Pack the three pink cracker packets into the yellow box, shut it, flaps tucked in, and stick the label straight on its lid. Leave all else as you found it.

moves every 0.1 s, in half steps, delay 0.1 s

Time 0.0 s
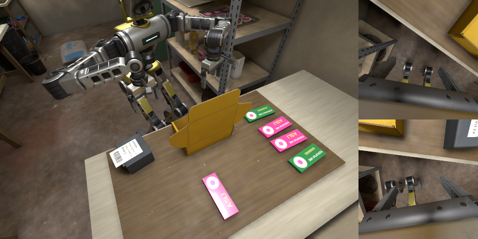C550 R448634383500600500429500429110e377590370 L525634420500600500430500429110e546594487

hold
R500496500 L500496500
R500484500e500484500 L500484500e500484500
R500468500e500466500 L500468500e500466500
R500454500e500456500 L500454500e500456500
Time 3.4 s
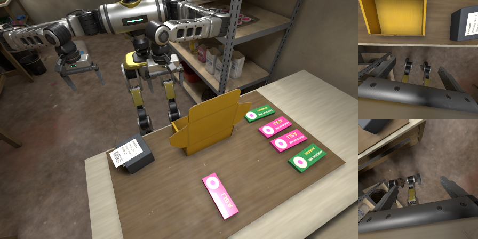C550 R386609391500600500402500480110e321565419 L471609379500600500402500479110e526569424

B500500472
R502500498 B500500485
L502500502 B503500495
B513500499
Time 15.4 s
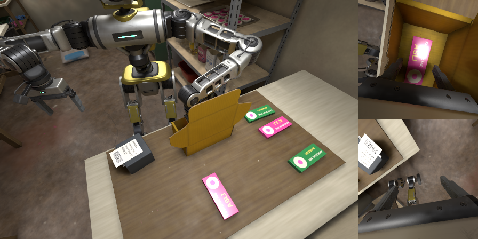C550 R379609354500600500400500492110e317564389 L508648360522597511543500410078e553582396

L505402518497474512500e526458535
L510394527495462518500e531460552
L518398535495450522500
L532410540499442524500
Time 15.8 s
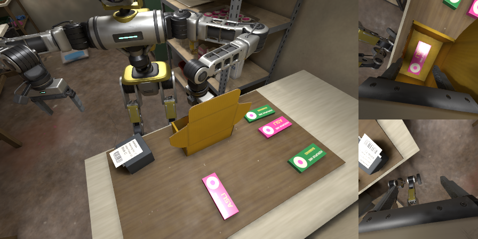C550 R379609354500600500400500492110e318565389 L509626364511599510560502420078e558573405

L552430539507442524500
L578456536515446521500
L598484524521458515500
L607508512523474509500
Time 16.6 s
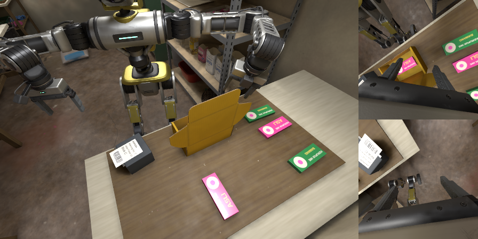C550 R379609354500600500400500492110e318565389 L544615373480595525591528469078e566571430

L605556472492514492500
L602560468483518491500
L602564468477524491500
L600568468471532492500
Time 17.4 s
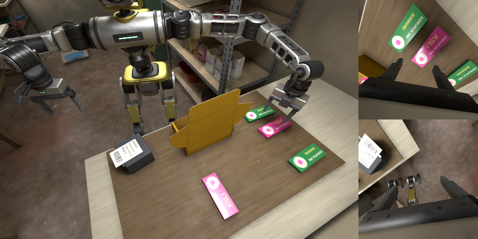C550 R379609354500600500400500492110e318565389 L587640363488599500573508433078e565575429

L532554502479544511500
L516542501486528509500
L506532504494516506500
hold
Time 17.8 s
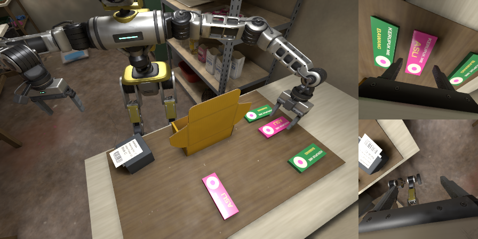C550 R380609354500600500400500492110e318565389 L595652363478597488548500412078e565578425

hold
hold
hold
L498516500
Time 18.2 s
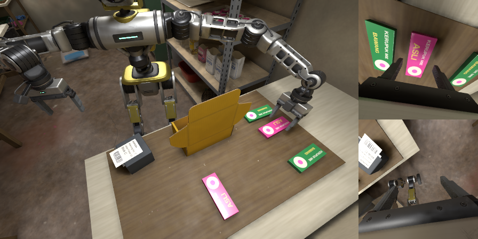C550 R379609354500600500400500492110e318565389 L595654364477597488546500411078e564579423

L496532500
L494536500
L494530498
L498518500
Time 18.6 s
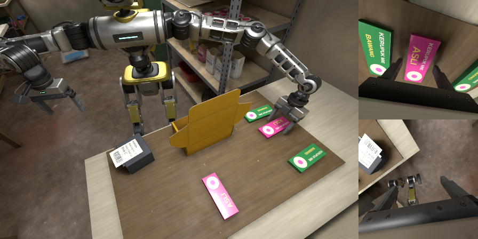C550 R380609354500600500400500492110e318565389 L594660364477597488546500411078e564581422

hold
L500500500
hold
L500500500500500500478
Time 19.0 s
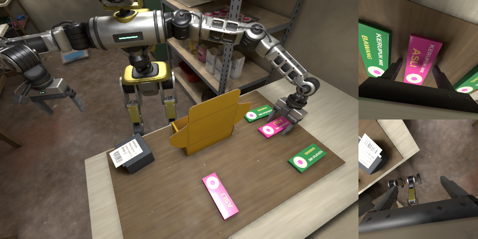C550 R379609354500600500400500492110e318565389 L594661363477597488546500411078e564582421

hold
L500500500
L500500500500500500497
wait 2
L500496500
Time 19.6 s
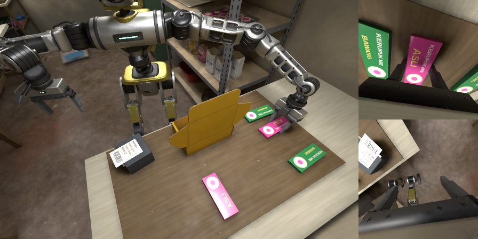C550 R379609354500600500400500492110e318565389 L594661363477597488546500411056e564582421

L502474502
L506446502
L506422502
L504406498
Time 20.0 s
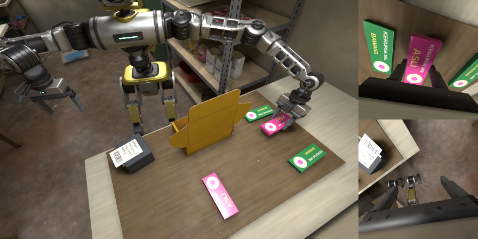C550 R379609354500600500400500492110e318565389 L595653364477597488546500411056e564579423

L495394490498502500500
L487388485496502498500
L481386479496502498500
L472388474496504500500
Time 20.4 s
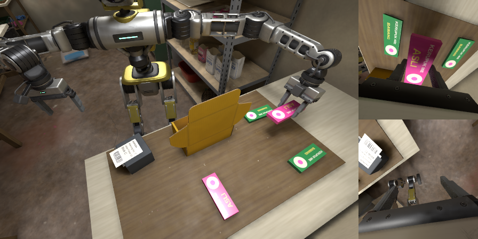C550 R379609354500600500400500492110e318565389 L594629361478597486545498411056e566574429

L462392470494504500500
L456396470494504498500
L448398473494504498500
L438404474494504498500
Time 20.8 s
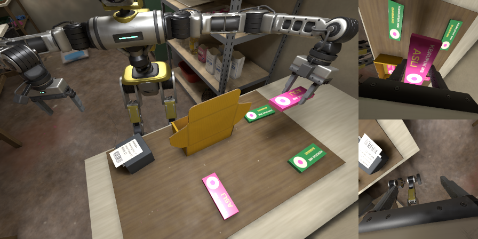C550 R379609354500600500400500492110e318565389 L585605355478596483542493410056e565570428

L427412478494504498500
L415420483494506500500
L403432492494506500500e498486500
L398444500494504500500e500486504
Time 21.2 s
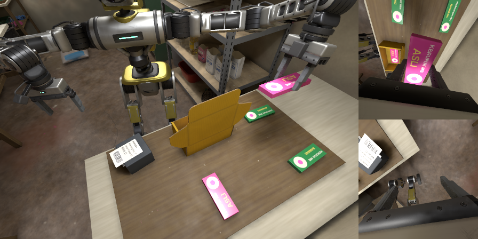C550 R380609354500600500400500492110e318565389 L568586351479595479539488409056e565567425

L392460510496502500500
L387474517498502500500
L385488523
L385502529
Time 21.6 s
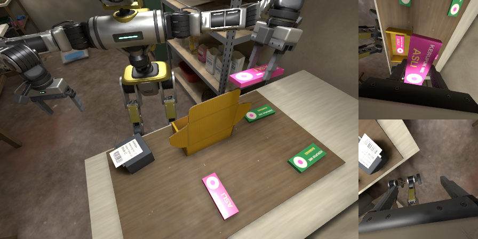C550 R380609354500600500400500492110e318565389 L547578353480595476537485408056e565565426

L392524534504500504500
L400548536506500504500
L414572529508498504500
L431592518510496505500
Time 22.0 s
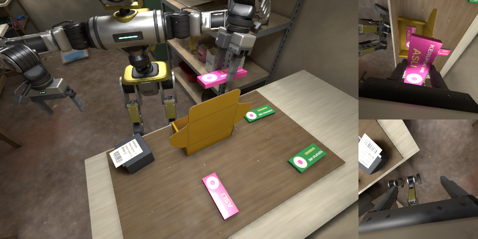C550 R379609354500600500400500492110e318565389 L521585361479596479538488408056e565566427

L450608505512496505500
L464614496510496503500
L474616494508496504500e500514492
L482614493506496504500e501516490
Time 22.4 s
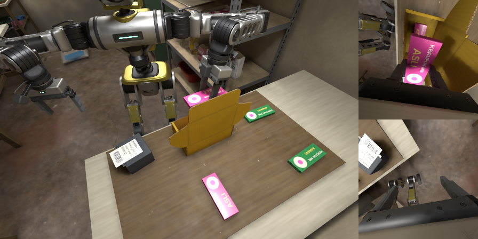C550 R380609354500600500400500492110e318565389 L510609361478596486541496409056e565570426

L490608493504498502500e499516490
L496596494
L498570496502500500500
L498548500
